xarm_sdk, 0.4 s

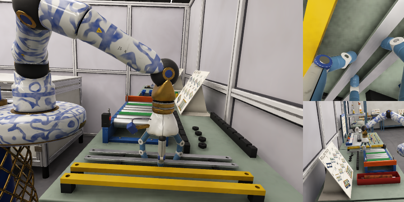R 550 -198 18, 1 0 -100, -1 100 0, 58, tips 0 -2 144, 46 29 147, -46 29 146. Base. Camera 533 -672 286, -3 98 -19, 100 4 4
arm.set_servo_cartesian([550.3, -197.6, 18.1, 179.8, 0.6, -179.7])
arm.set_gripper_position(346)
arm.move_thumb(0.0, -2.4, 143.8)
arm.move_index(45.6, 28.8, 146.5)
arm.move_middle(-45.7, 29.3, 146.4)
base.move(0.0, 0.0, 0.0)

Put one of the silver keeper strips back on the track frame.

arm.set_servo_cartesian([550.4, -197.6, 27.3, 179.9, 0.6, -179.7])
arm.set_gripper_position(253)
arm.move_thumb(0.0, 6.9, 138.5)
arm.move_index(44.1, 19.3, 146.5)
arm.move_middle(-43.2, 19.7, 145.4)
